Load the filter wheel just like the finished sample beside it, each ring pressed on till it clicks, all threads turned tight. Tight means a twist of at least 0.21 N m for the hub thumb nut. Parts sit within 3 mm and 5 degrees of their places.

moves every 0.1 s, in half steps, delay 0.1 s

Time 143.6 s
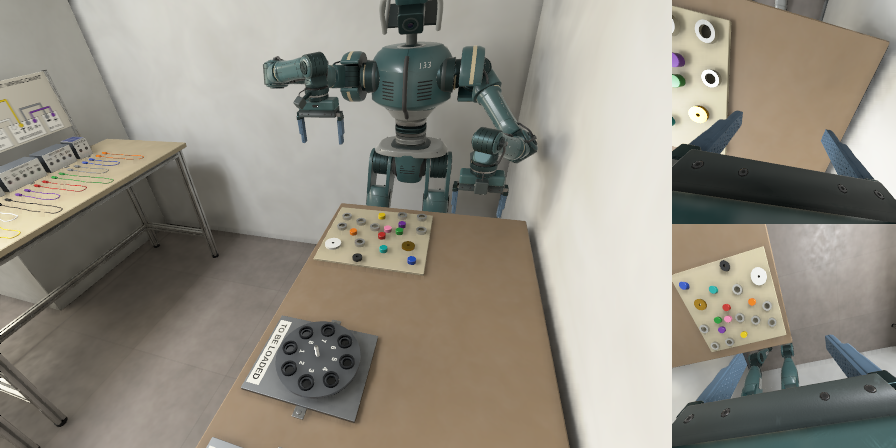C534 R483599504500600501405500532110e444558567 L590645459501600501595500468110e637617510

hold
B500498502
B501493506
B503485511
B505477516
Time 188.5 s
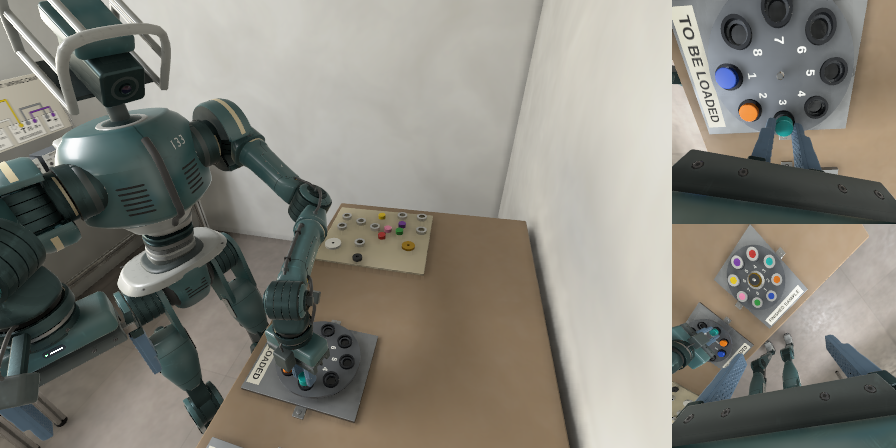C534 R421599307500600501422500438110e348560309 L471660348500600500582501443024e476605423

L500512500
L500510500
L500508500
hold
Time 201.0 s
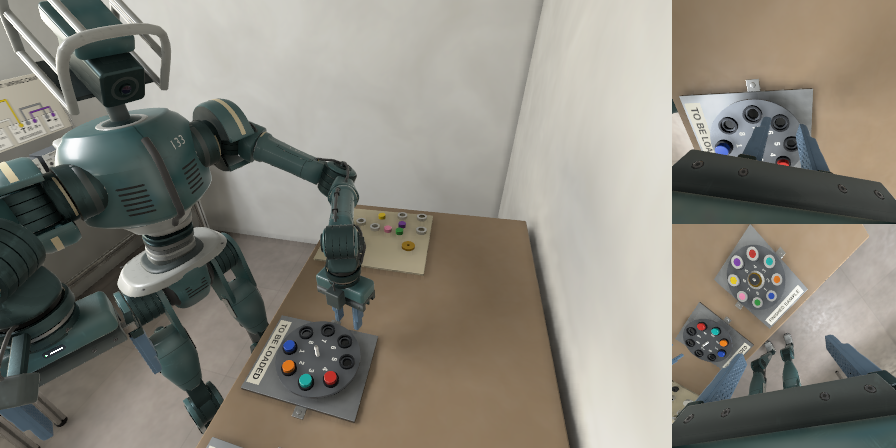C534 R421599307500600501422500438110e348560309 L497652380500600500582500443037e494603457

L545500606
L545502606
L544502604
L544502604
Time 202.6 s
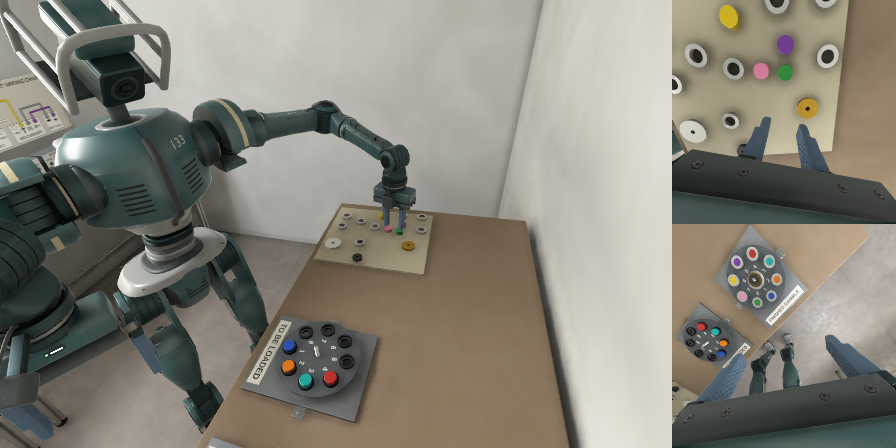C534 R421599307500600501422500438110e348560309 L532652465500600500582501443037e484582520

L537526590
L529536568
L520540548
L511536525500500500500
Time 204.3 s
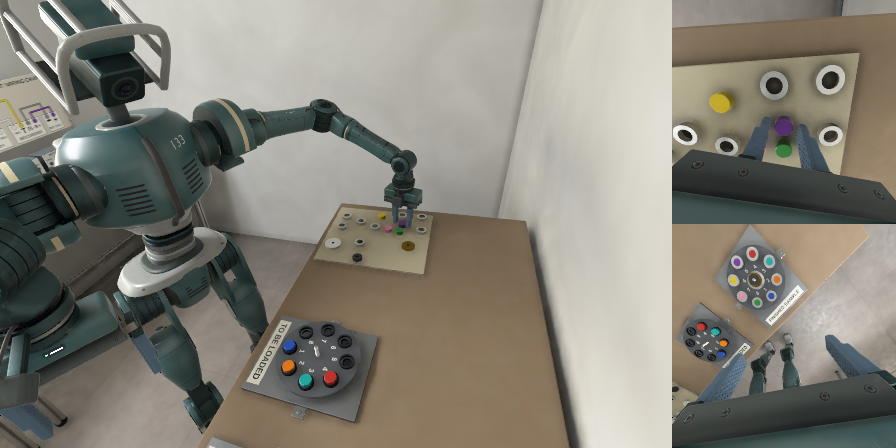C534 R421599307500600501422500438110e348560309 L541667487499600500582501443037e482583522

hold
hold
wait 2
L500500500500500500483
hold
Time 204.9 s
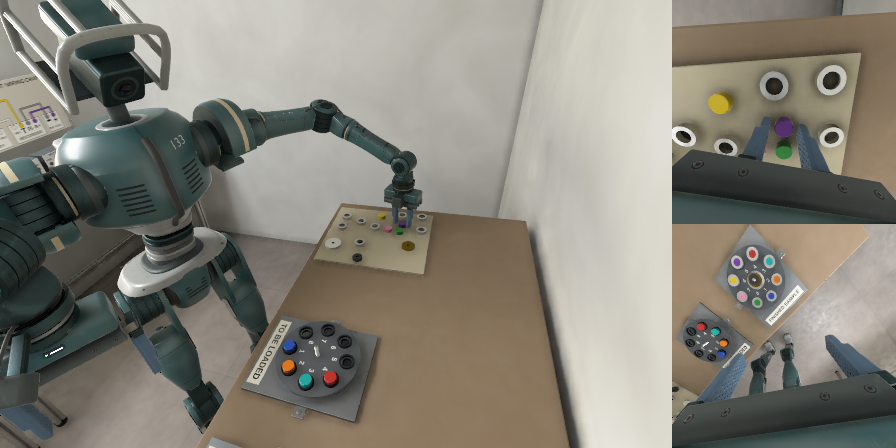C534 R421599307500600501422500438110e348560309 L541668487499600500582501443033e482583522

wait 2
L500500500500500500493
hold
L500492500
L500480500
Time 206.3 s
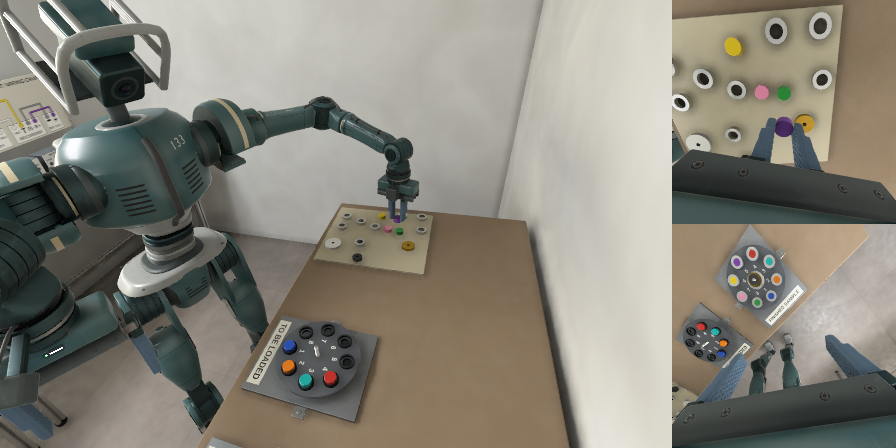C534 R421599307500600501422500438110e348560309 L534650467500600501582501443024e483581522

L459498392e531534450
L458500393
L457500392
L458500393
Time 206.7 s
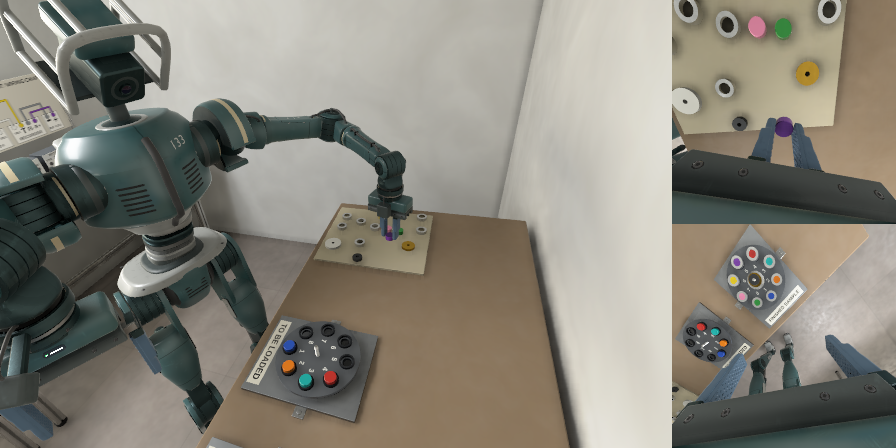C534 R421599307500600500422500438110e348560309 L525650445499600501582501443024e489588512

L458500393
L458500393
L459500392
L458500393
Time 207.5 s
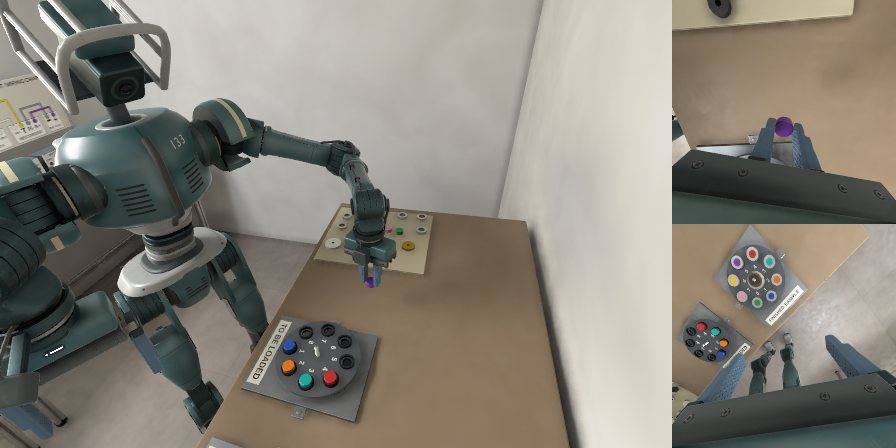C534 R421599307500600500422500438110e348560309 L508650400499600501582501443024e497600476

L458500393
L458502393
L460506395
L460514400
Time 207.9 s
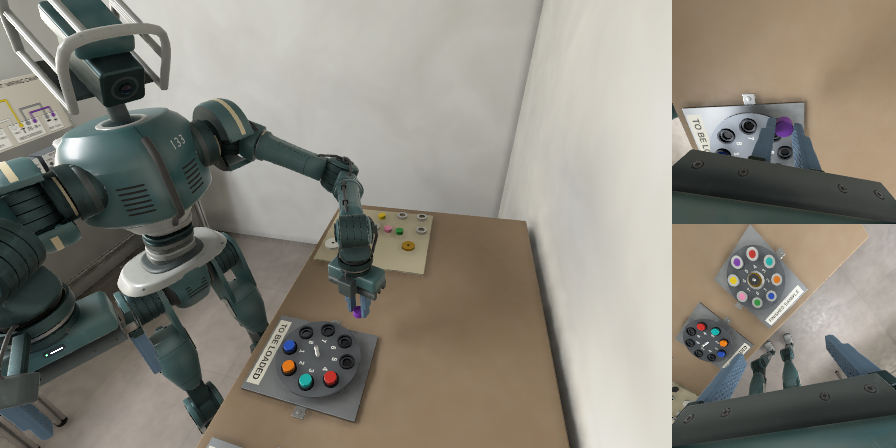C534 R421599307500600500422500438110e348560309 L499650377499600501582501443024e494602454

L466518412
L475524430
L484528453
L492528475
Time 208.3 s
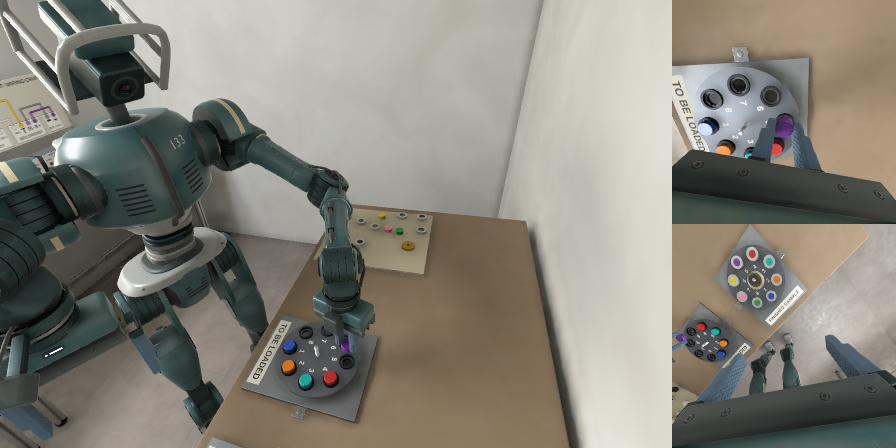C534 R421599307500600500422500438110e348560309 L493655360499600501582501443024e487602436

L496522492
L500510497
hold
hold
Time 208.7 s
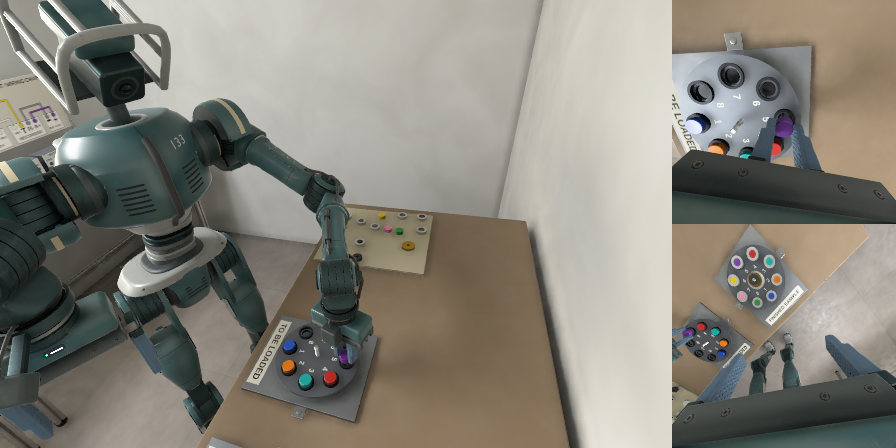C534 R421599307500600501422500438110e348560309 L492658358500600500582500443024e484604433

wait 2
L502504501
L502510501
L502512501
L502512501
L500512500
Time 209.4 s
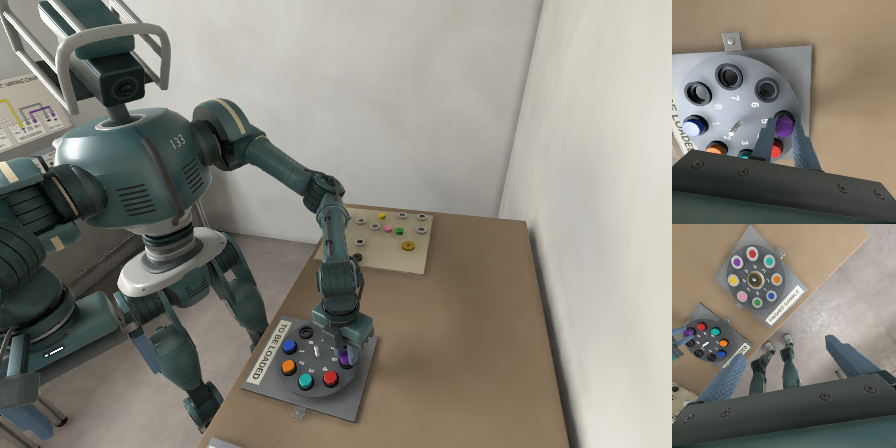C534 R421599307500600501422500438110e348560309 L492660358500600500582501443024e484604433

L500512500
L500508500
L500508500
hold
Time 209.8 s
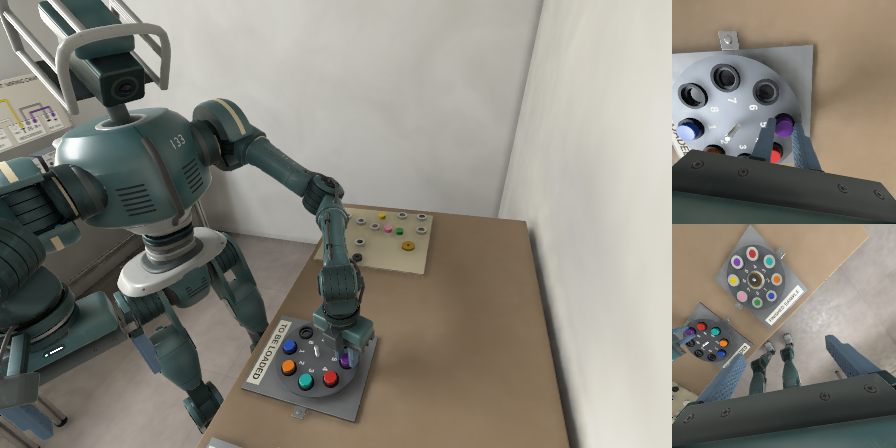C534 R421599307500600501422500438110e348560309 L492662359500600500582501443024e484605433

hold
L500502500500500500510
L500502500500500500508
hold
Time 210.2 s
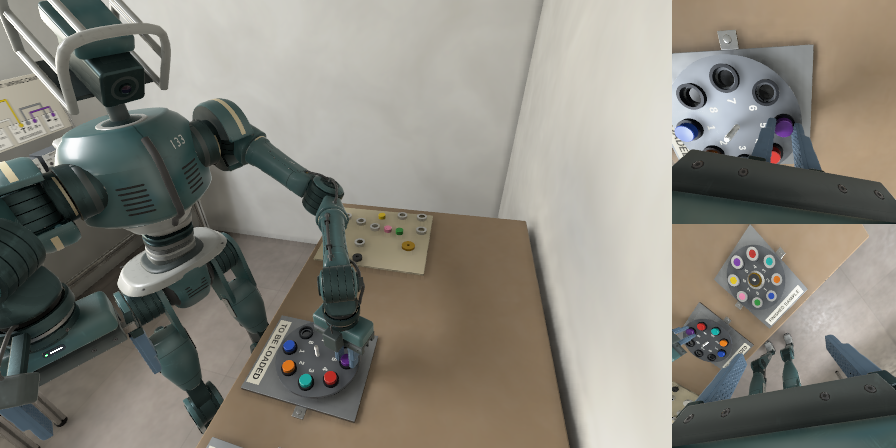C534 R421599307500600501422500438110e348560309 L492662359500600500582500443028e484605433

hold
L500498500
L500486500
L500474503500500500505
L503464518
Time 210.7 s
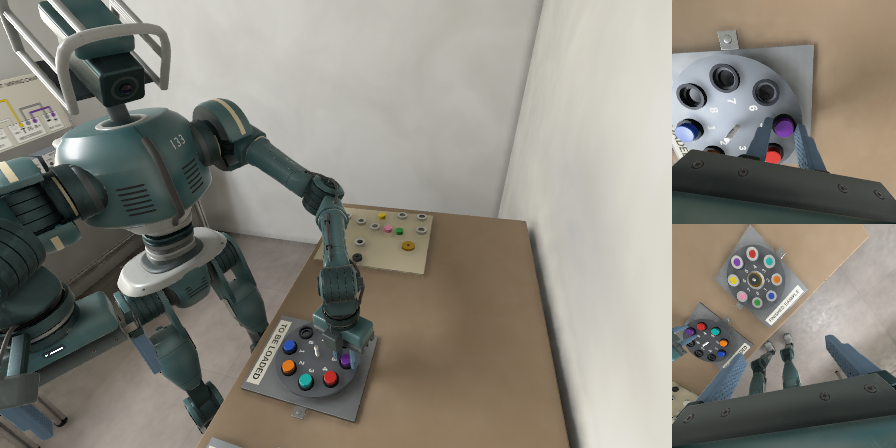C534 R421599307500600501422500438110e348560309 L492662359500600500582501443032e484605433

L510462539e529486540
L518466566
L521476587
L524488603
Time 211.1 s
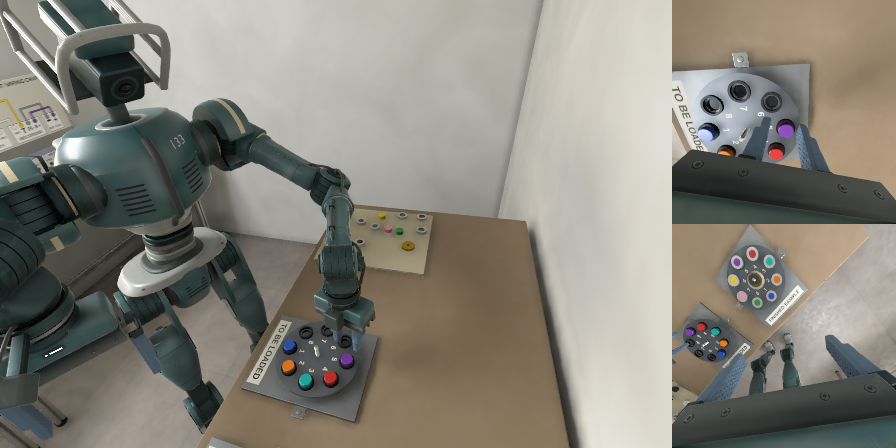C534 R421599307500600501422500438110e348560309 L495653369500600500582500443037e491603446

L526494607
L526498610
L526498610
L525500611
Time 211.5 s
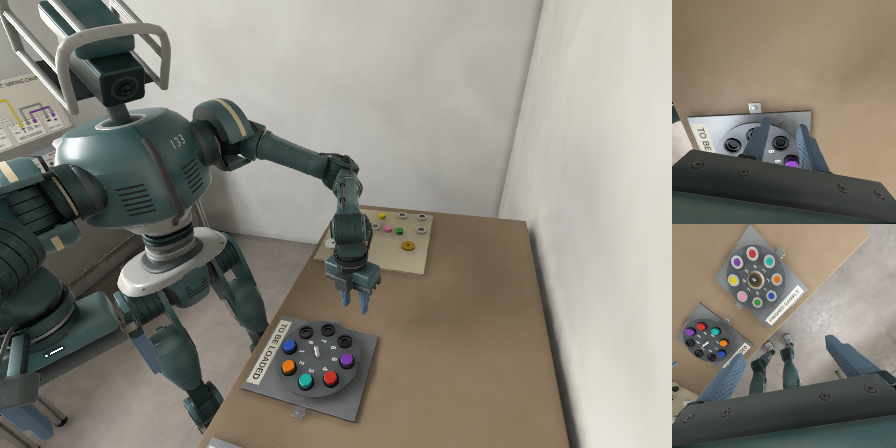C534 R421599307500600501422500438110e348560309 L499652388500600500582500443037e495604463

L526502610
L526502610
L526500607
L526500610
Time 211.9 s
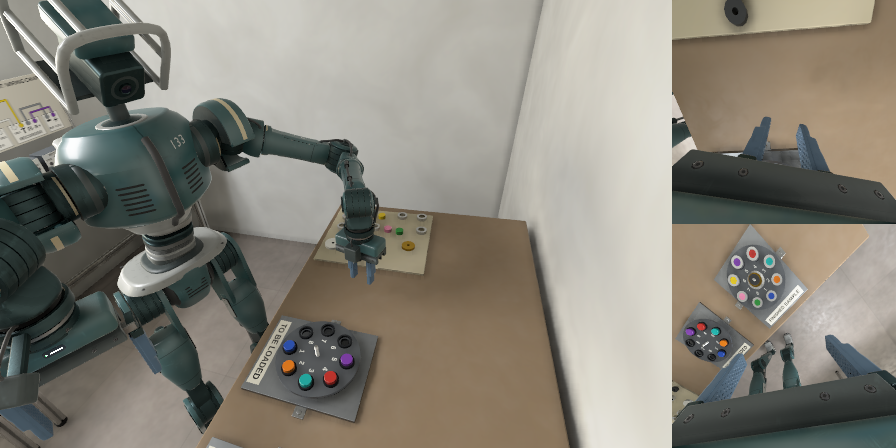C534 R421599307500600501422500438110e348560309 L505652411500600500582500443037e495601485

L525500608
L525502608
L528502608
L526500610
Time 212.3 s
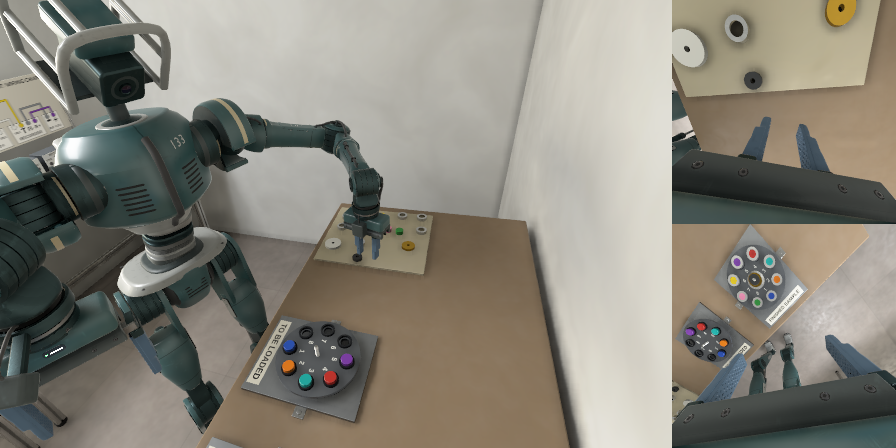C534 R421599307500600501422500438110e348560309 L511652436500600500582500443037e489590511

L526500607
L526500607
L526500610
L526500610
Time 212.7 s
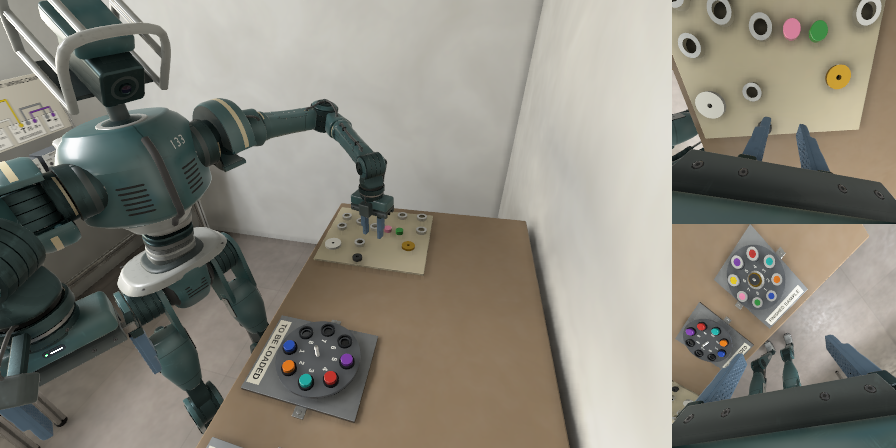C534 R421599307500600501422500438110e348560309 L515652456500600500582500443037e483581522

L528502608
L526506610
L526510607e466460526
L526518601
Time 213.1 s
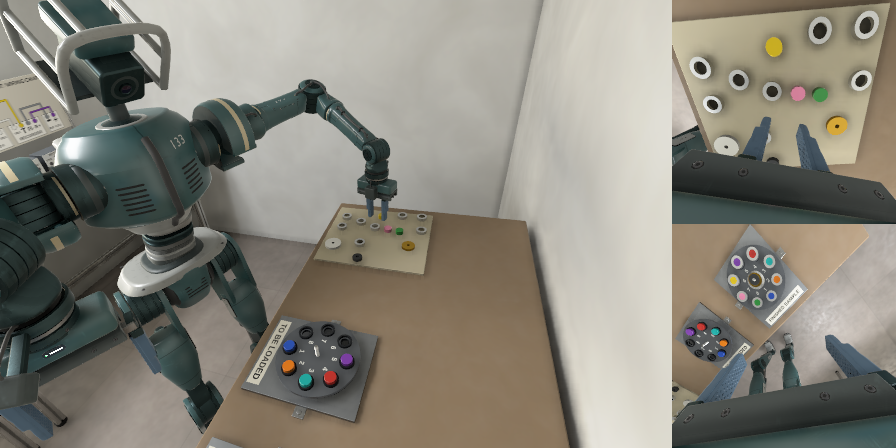C534 R421599307500600501422500438110e348560309 L521652479500600500582500443037e475568530

L524526590
L517536571
L512540549
L505536525
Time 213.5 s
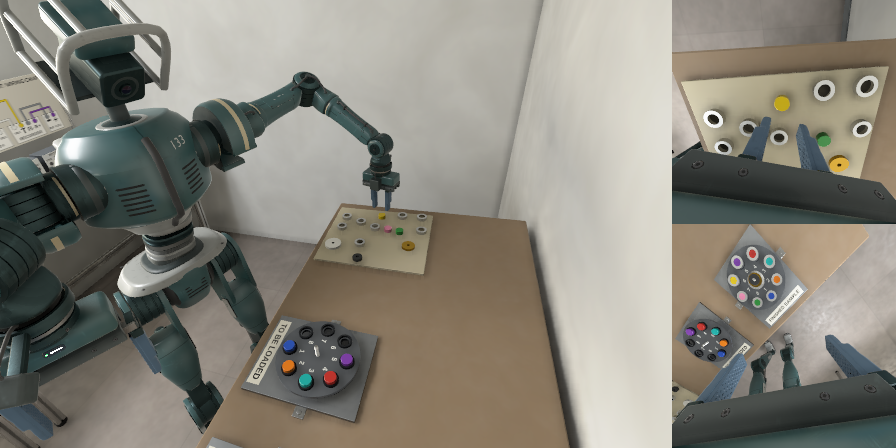C534 R421599308500600501422500438110e348560309 L526657498499600500582501443037e471564532

L501528511
L500514503
hold
L500500500
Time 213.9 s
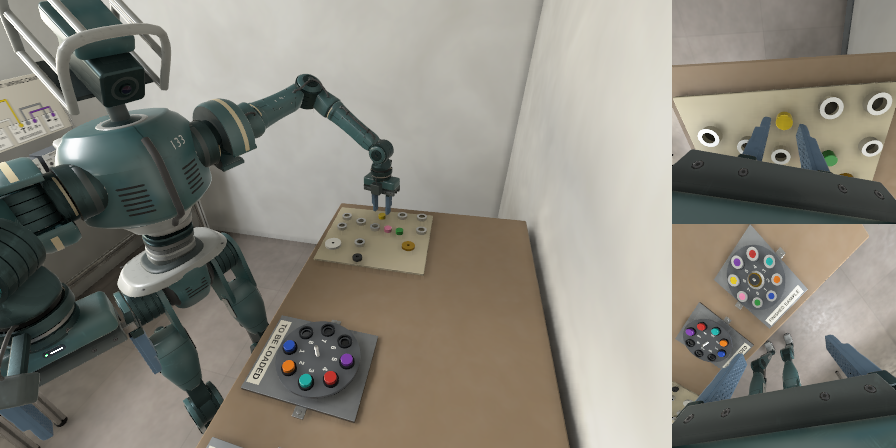C534 R421599307500600501422500438110e348560309 L526663502499600500582501443037e472566532

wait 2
L500508500
L500514500
L500518500
L500516500
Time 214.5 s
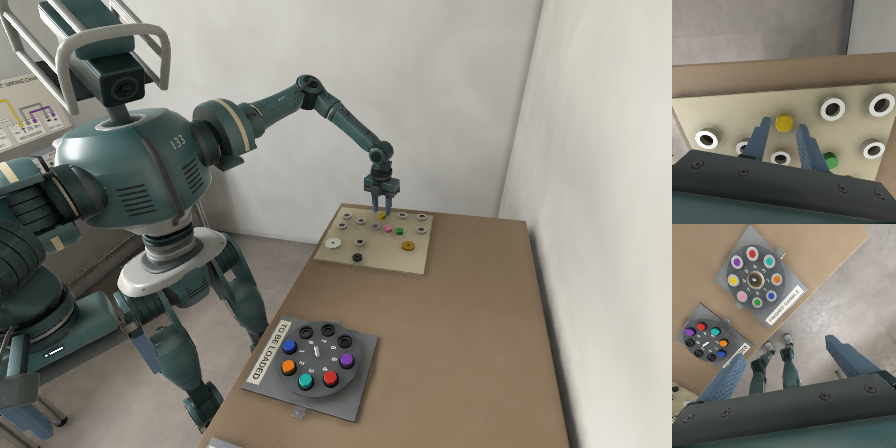C534 R421599307500600501422500438110e348560309 L526665502500600500582501443037e473567531

L500512500
L500506500
hold
hold
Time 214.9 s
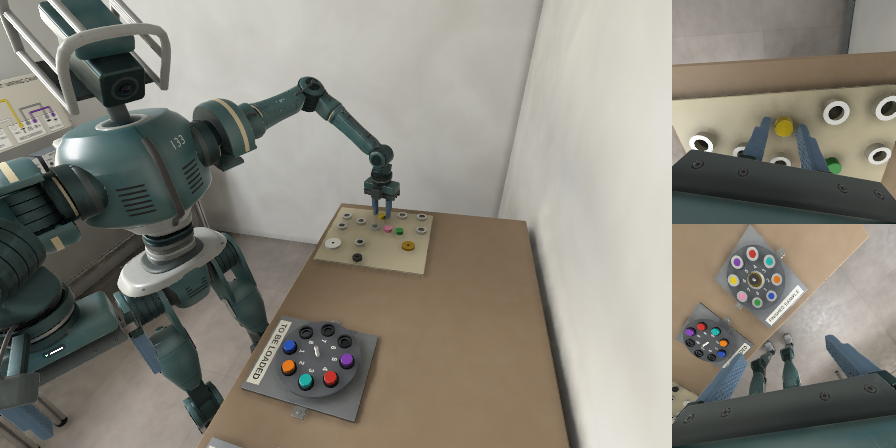C534 R421599307500600501422500438110e348560309 L526667502499600500582501443037e474568531

hold
hold
hold
L502500501500500500483
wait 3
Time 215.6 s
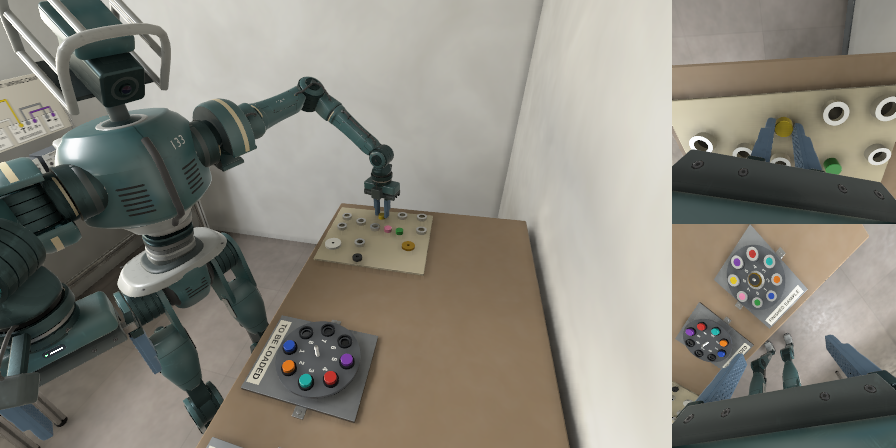C534 R421599307500600501422500438110e348560309 L526667502499600501582501443024e474568531

L500500500500500500493
hold
L500494500
L498482499
L499464494
L497448487500498500500
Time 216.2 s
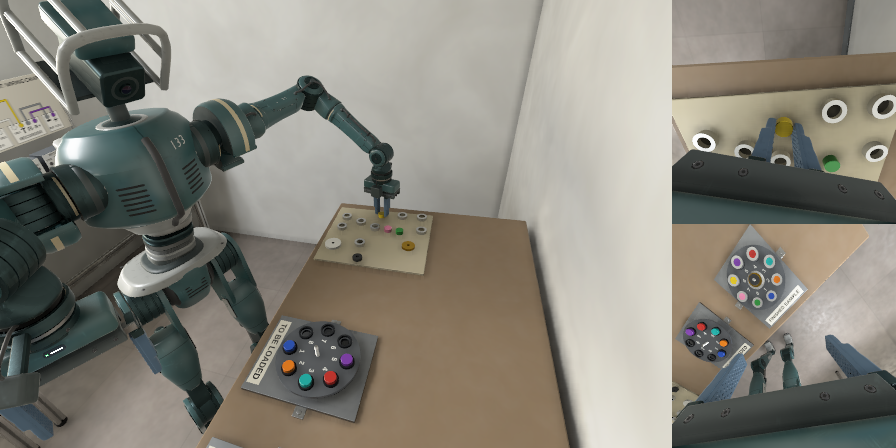C534 R421599307500600501422500438110e348560309 L526665502500600501582501443023e473567531

L491442470
L483442442500498500500
L476454416500498500500
L473468400500496500500
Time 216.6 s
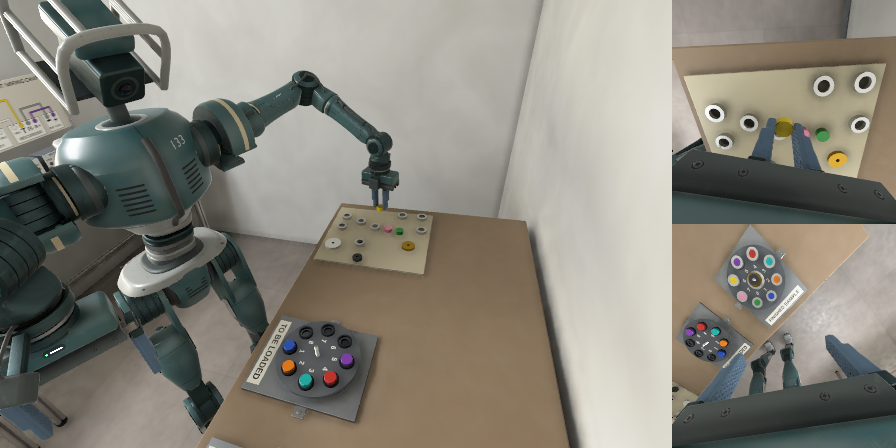C534 R421599308500600500422500438110e348560309 L524653493500600501583500444023e471563533

L471484393
L469492389499498502500
L469498389499498502500
L471500391500498500500
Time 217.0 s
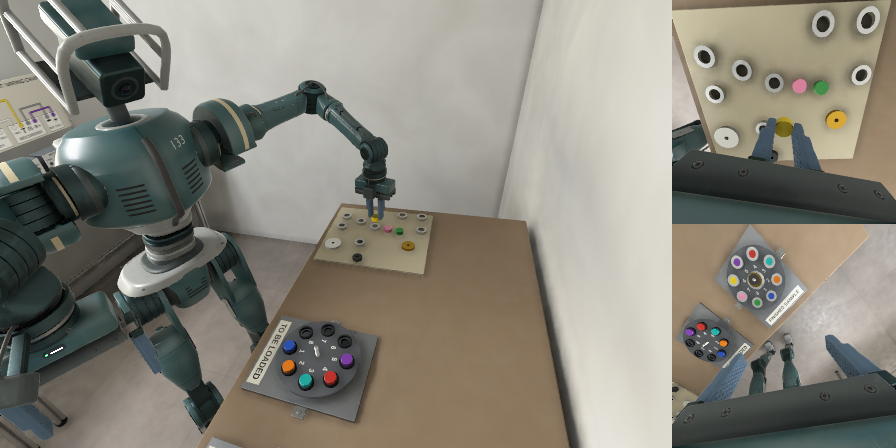C534 R421599307500600500422500438110e348560309 L518650471500600500584501446023e476570529

L471500391500498500500
L471500391500498500500
L471500391500496500500e543564429
L471500391e541556422
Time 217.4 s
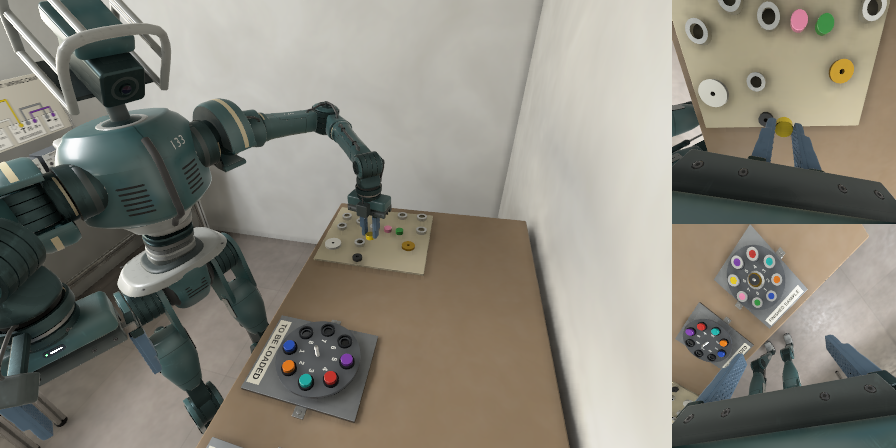C534 R421599308500600500422500438110e348560309 L511650445500600501585501448023e487587515

L471500391
L469500392500498500500
L471500391
L469500389499498502500
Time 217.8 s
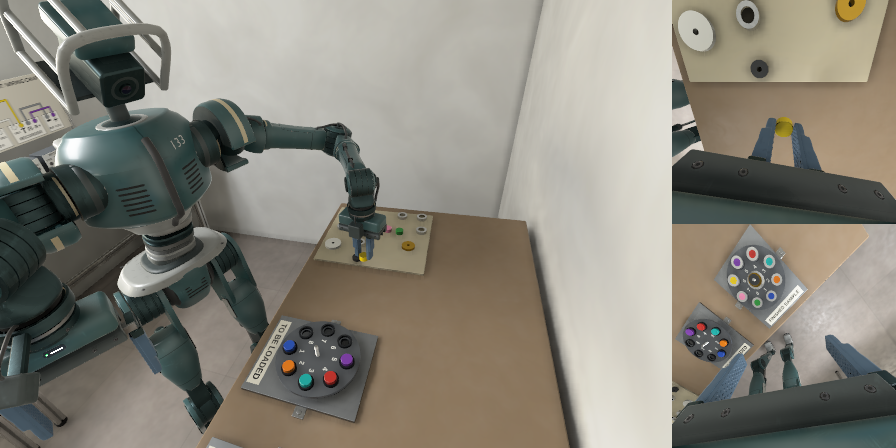C534 R421599308500600500422500438110e348560309 L506650425500600501586501449023e493596501

L471500391498496499500
L471500391498496499500
L471500391
L471502391500498500500
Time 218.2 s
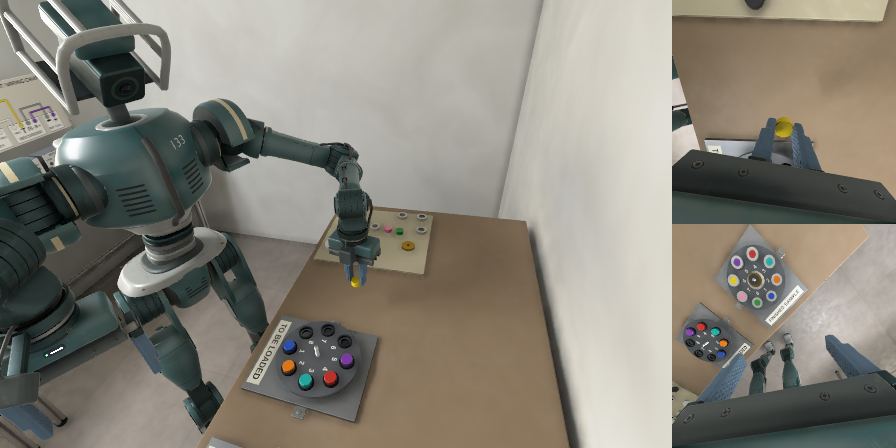C534 R421599307500600500422500438110e348560309 L500650402500600501587501451023e496603479

L469506392
L473510398498498499500
L476518413497498500500
L480524429497498500500
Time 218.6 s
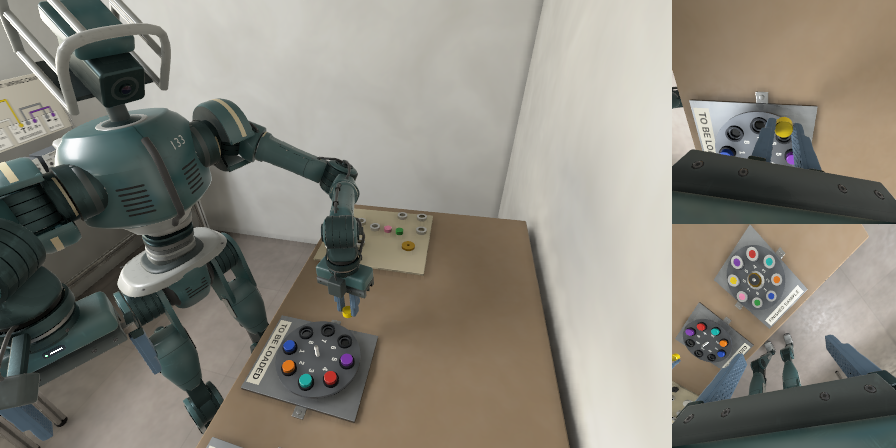C534 R421599307500600500422500438110e348560309 L494652380500600501588501452023e493605456

L488528454498498499500
L495526475
L498520490500498500500
L498510496
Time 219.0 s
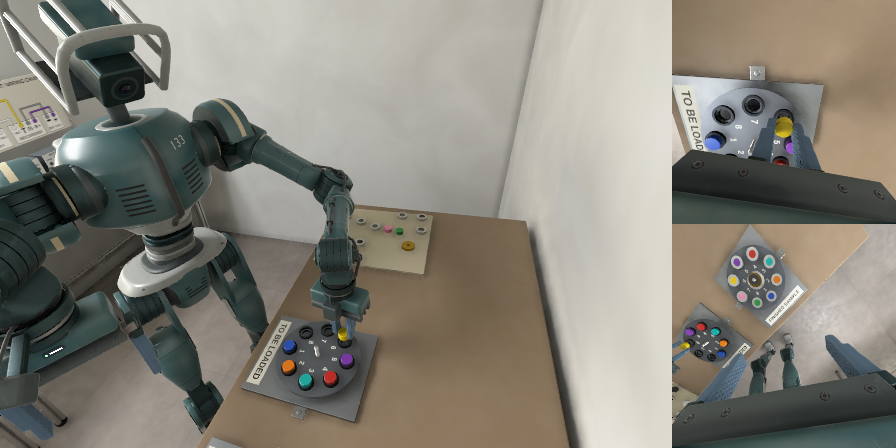C534 R421599307500600500422500438110e348560309 L491657371500600500588500453023e489607446

hold
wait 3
L500504503
L502510504
L500512503
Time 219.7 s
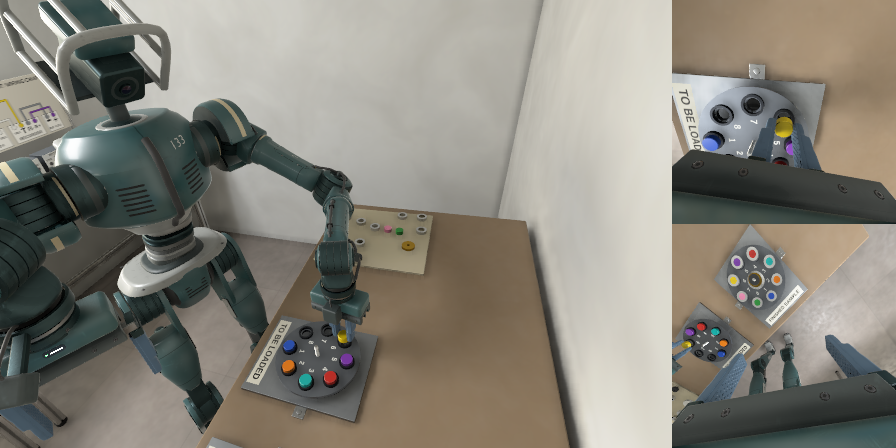C534 R421599307500600501422500438110e348560309 L491658371500600500589500454023e489608446

L500512500
L500512500e502498501
L500512500
L500510500
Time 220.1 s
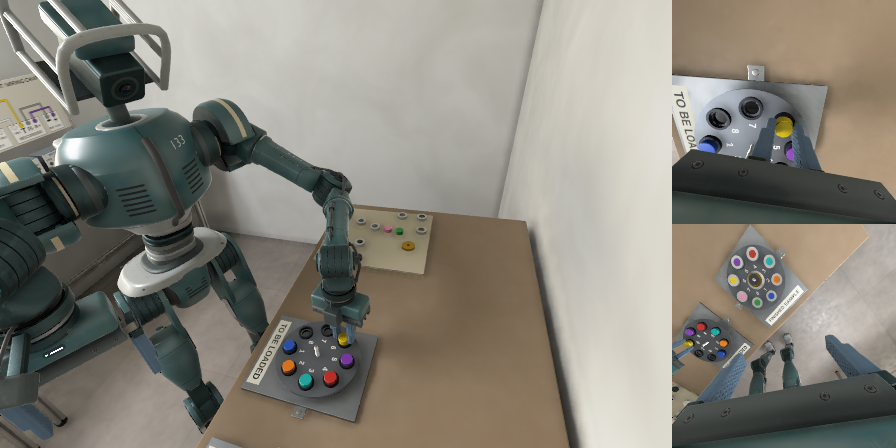C534 R421599307500600501422500438110e348560309 L491661371500600500589500454023e489608446

L498508499
hold
hold
L500502500500500500510
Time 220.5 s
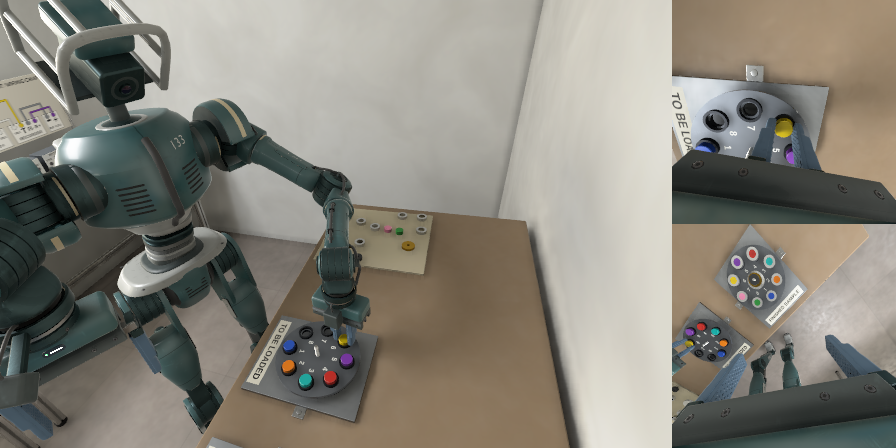C534 R421599308500600500422500438110e348560309 L491662371500600500589500454023e489608446

L500502500500500500509
L500502500
hold
L500492500
L500480500
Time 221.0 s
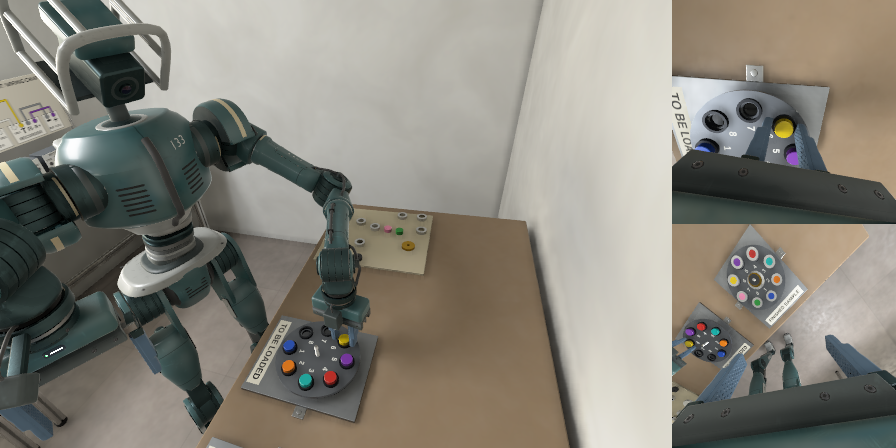C534 R421599307500600501422500438110e348560309 L491662371500600501589500454032e489608446

L504468511500504500505
L510460529500510500500
L520464555500516500500
L529474581500520500500
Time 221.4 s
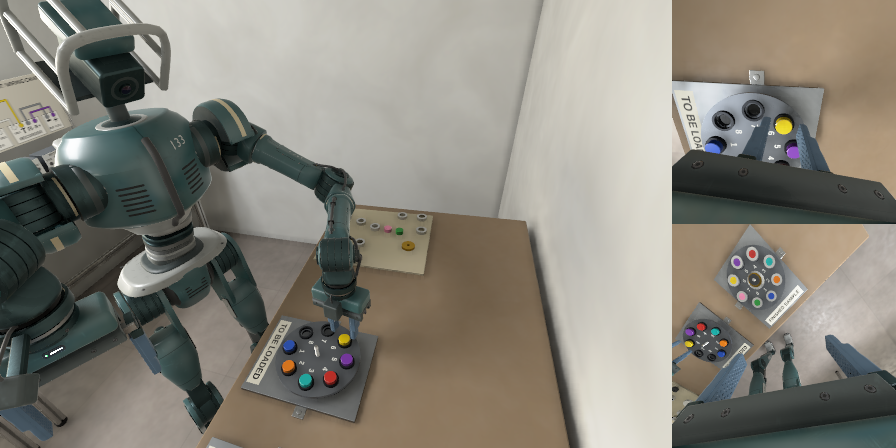C534 R421599307500600501422500438110e348560309 L492656374500600500587500451037e491606449

L534484600502522501500
L536490607502520501500
L536496610500520500500
L536500610500520500500
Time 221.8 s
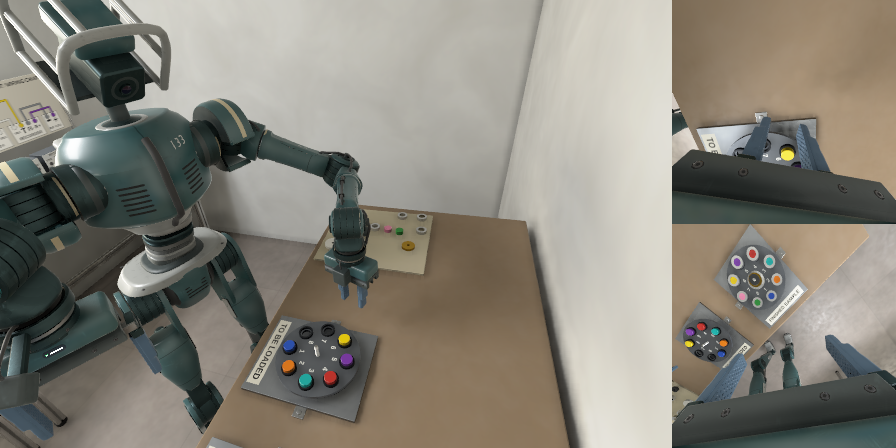C534 R421599308500600501422500438110e348560309 L499652393500600500579500439037e495604467

L538500609502522501500
L536500607502520501500
L538500609500520500500
L538502609500520500500
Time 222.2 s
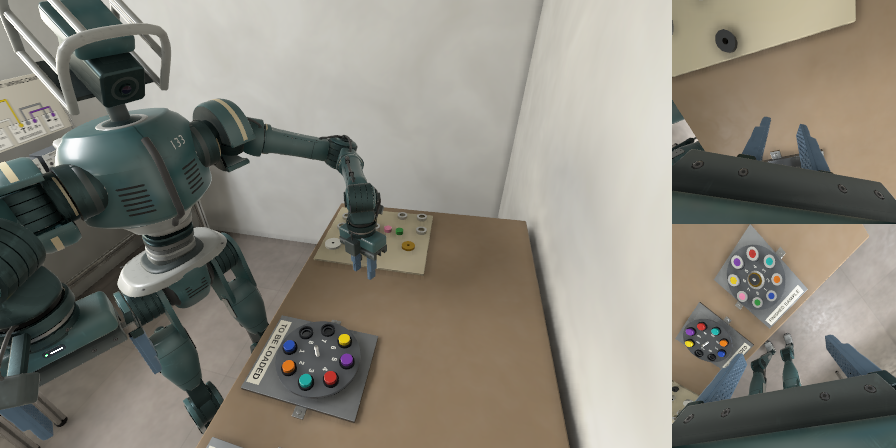C534 R421599307500600501422500438110e348560309 L506652416500600500569501428037e495599490

L539500610500520500500
L538500609502520501500
L536500610502522501500
L538502609500522500500
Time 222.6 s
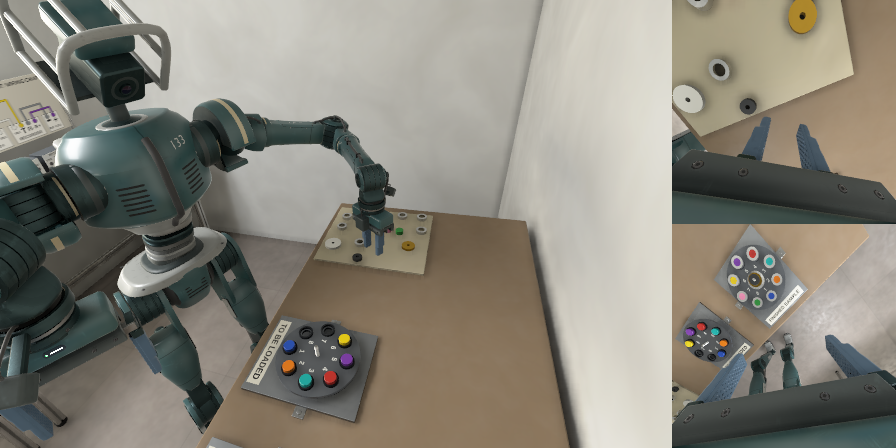C534 R421599307500600501422500438110e348560309 L514652439500600500558500418037e490591509

L538504609500520500500
L538506609500520500500
L536512604500520500500
L535520599500520500500
